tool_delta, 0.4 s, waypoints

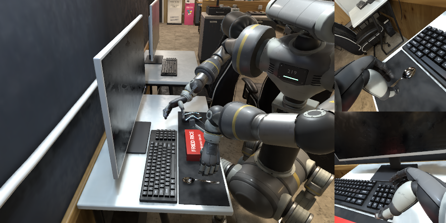R 41 558 856, -7 61 -79, -100 -1 8, 70, tips 12 -2 104, 18 81 106, 3 80 105, -10 81 102, -23 80 90. L 132 582 557, -13 97 22, 10 -20 97, 19, tips 13 -24 104, 18 -55 105, 4 -55 105, -10 -56 102, -23 -58 92. Camera 1380, 1 52 85, 100 -1 0

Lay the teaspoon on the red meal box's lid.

R502510499500500500501t500500500i500500500m500500500r500501500l500501499 L504488514523497494499t500500500i500500500m500500500l500500500
